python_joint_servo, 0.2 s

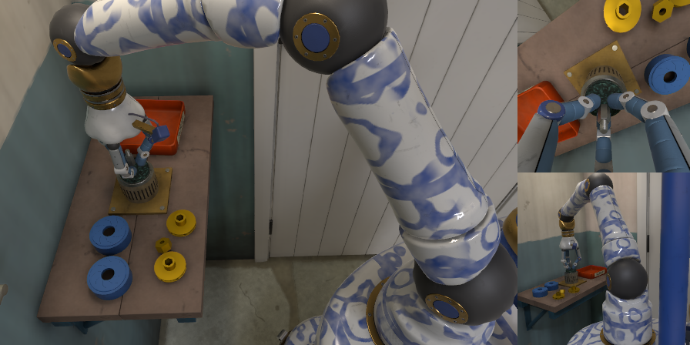R joints 58 35 16 80 -10 67 -53, 415 -390 86, -1 0 -100, 98 22 -1, 11, tips 0 -13 146, 12 7 146, -12 7 146. Torso joints 495. Base. Camera 363 114 632, -21 -59 -78, -94 33 1
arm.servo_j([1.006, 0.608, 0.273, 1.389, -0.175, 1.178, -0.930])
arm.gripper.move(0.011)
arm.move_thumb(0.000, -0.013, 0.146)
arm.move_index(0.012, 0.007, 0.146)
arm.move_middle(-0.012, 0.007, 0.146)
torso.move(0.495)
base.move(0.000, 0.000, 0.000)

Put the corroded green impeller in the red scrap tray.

arm.servo_j([1.004, 0.599, 0.274, 1.377, -0.172, 1.198, -0.931])
arm.gripper.move(0.000)
arm.move_thumb(0.000, 0.004, 0.137)
arm.move_index(-0.007, -0.004, 0.133)
arm.move_middle(0.008, -0.005, 0.133)
